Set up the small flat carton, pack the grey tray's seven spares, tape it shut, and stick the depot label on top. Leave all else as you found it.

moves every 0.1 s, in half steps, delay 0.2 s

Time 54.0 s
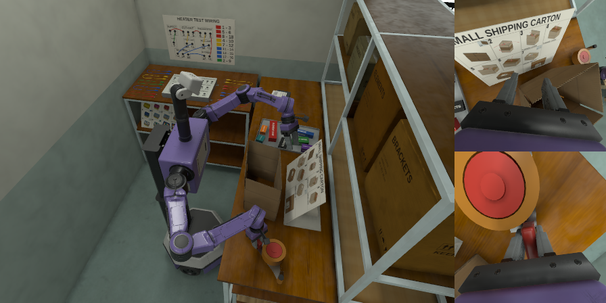C546 R532807395510599486418500443026e452745365 L581735488523587457430485430050e525715578

R454502530498524499500 L491478490515546485500e510500467
R458502527498524499500 L491476490515544487500
R466500522498520499500 L493480491512536488500
R475500517498514499500 L496482494510526491500
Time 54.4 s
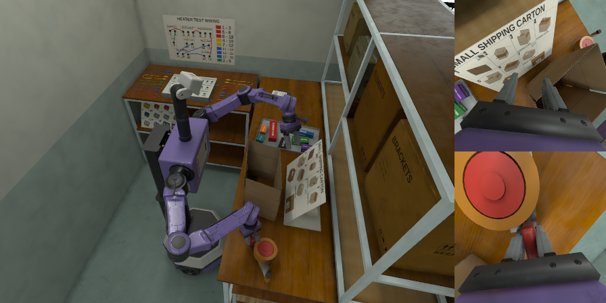C546 R524808399507599485411500455026e449744364 L580732486519589459414496449050e526715573

L497488497505516493500
hold
hold
L499500502500500500500
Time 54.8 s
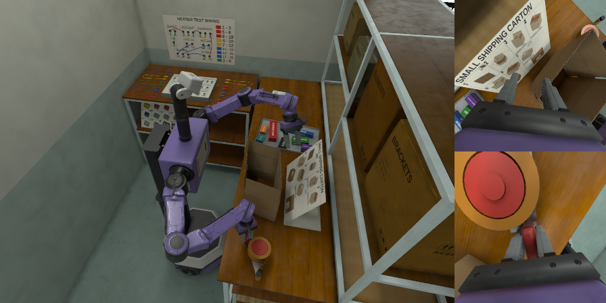C546 R520809402506599484407500463026e447744364 L579729485517591462407503465050e526714569

hold
R500496500497500497500
hold
hold
hold
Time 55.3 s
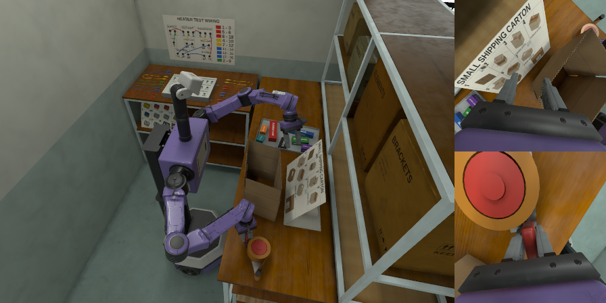C546 R519809402506599484407500464026e447744364 L579729485517591462406503466050e526714569

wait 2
R499496502
hold
R499512502
R500530500
R500538500
R500534500
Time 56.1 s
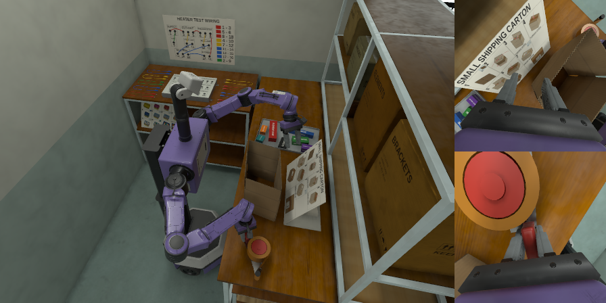C546 R519810403507598484407500464026e447744364 L579729485517591462406503466050e526714569

R499520502
R499510502
hold
hold
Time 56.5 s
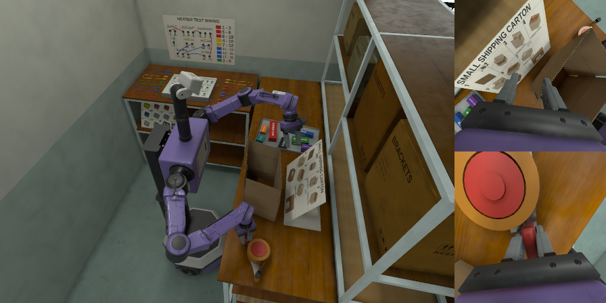C546 R519815403506599484407500464026e448746364 L579729485517591462406503466050e526714569

R500498500
hold
hold
R500498500500500500524
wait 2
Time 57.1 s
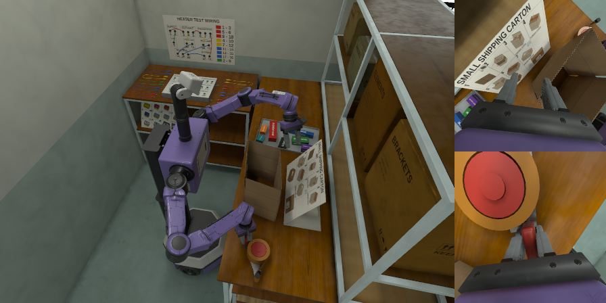C546 R519816403506599484407500464026e448746364 L579729485517591462406503466050e526714569

hold
R498494499
R498482499
R500458500
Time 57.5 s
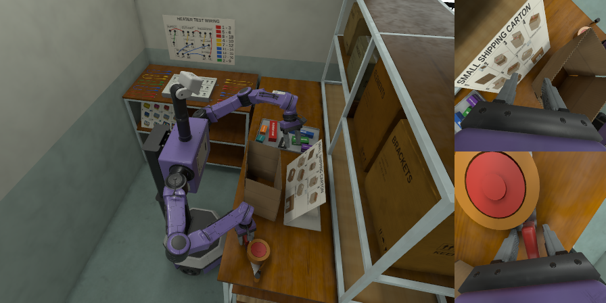C546 R519815403506599484407500464050e448746364 L579729485517591462406504466050e526714569

R500430500
R501404503504502502500
R503382508512506503500e493482497
R506368516518508503500
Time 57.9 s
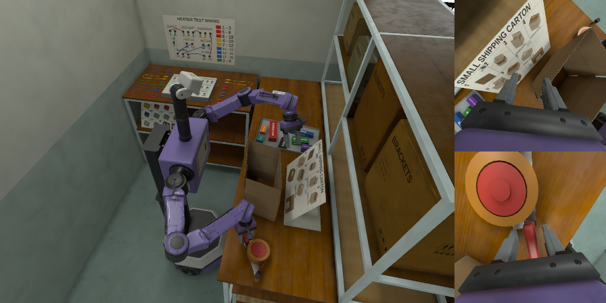C546 R519809402507598484407500464050e447745364 L579729485517591462406503466050e526714569

R510360522523508503500
R516356529523506503500
R521354533523506503500
R525356539523506503500
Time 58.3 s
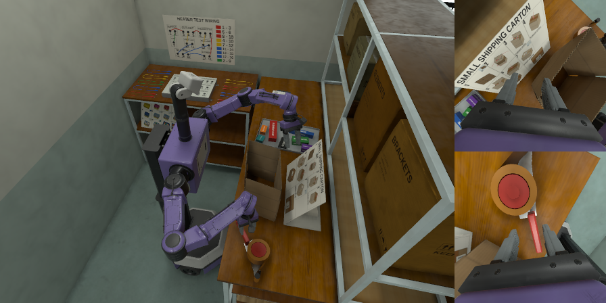C546 R520789405505600492406502467050e447741364 L579729485517591462406504466050e526714569

R529358543523506503500
R533362549522506505500e561452520
R540364554524504506500
R546372566524502506500
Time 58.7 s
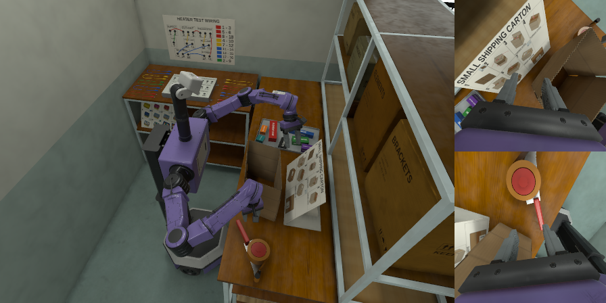C546 R524767410504600504404505471050e452735365 L579729485517591462406504466050e526714569

R556382577526502505500
R566400590525500507500
R574418600526496509500
R579432604524492510500e601456574
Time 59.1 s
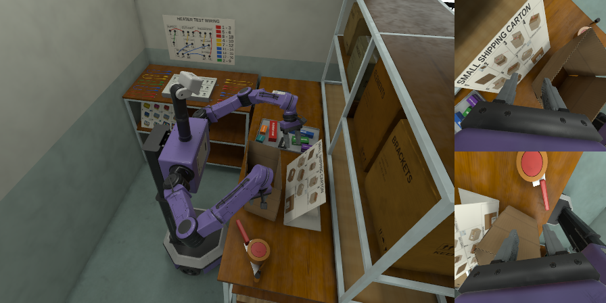C546 R531747420501599517404505473050e463726370 L579729485517591462406504466050e526714569

R581436605521490511500e600460585
R570440594518488510500
R553444573514490508500
R532456547
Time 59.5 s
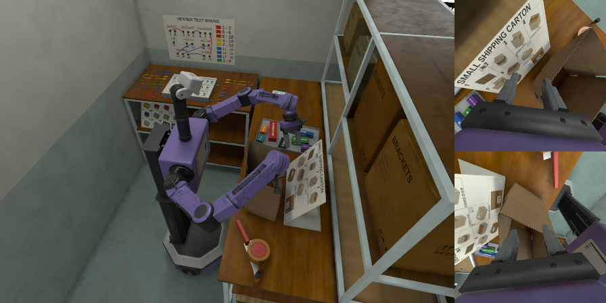C546 R543736435494596528405503470050e478718381 L579729485517591462406504466050e526714569

R516472524
hold
hold
hold
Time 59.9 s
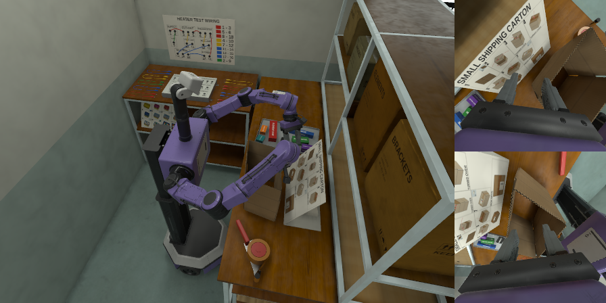C546 R548729443490594532406501466050e486713391 L579729485517591462406503466050e526714569

hold
hold
L499482502
L498458499
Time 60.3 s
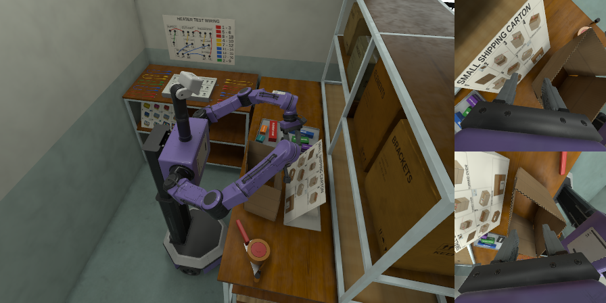C546 R549729443490594533406502466050e486713391 L579729485517591462406503466050e526714569

L498420499
L499388497
L498364499
L498358499
